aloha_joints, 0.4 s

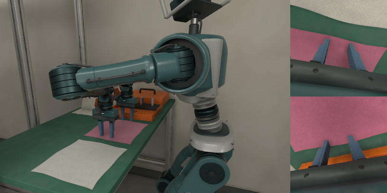R joints 76 36 -97 115 73 -81 -7, 370 -107 24, 0 0 -100, 100 -5 0, 42. L joints 81 35 -103 113 -104 77 -12, 376 108 22, -1 0 -100, 100 -4 -1, 42. Torso joints 396. Base. Camera -37 785 389, 31 -92 -24, -95 -32 0
[1.419, 0.612, -1.802, 1.975, -1.807, 1.336, -0.205, 0.38, 1.320, 0.633, -1.688, 2.001, 1.278, -1.414, -0.122, 0.38, 0.396, 0.000, 0.000, 0.000]

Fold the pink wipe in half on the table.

[1.391, 0.604, -1.818, 1.954, -1.837, 1.313, -0.209, 0.38, 1.293, 0.627, -1.704, 1.980, 1.242, -1.389, -0.127, 0.38, 0.395, 0.000, 0.000, 0.000]
